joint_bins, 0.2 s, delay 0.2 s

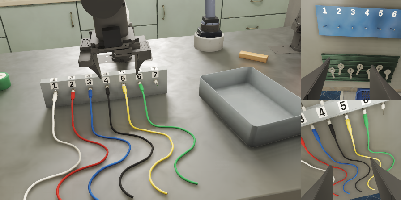R joints 0 23 77 79 88 -3, 398 -294 968, 2 4 -100, -6 100 4, 71. L joints 1 22 80 76 91 -1, 397 295 961, 3 1 -100, 4 100 1, 75. Camera 927 -259 1225, -85 5 -53, 7 100 -3

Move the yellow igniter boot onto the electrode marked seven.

124 90 175 104 114 114 102 128 128 128 128 128 128 255
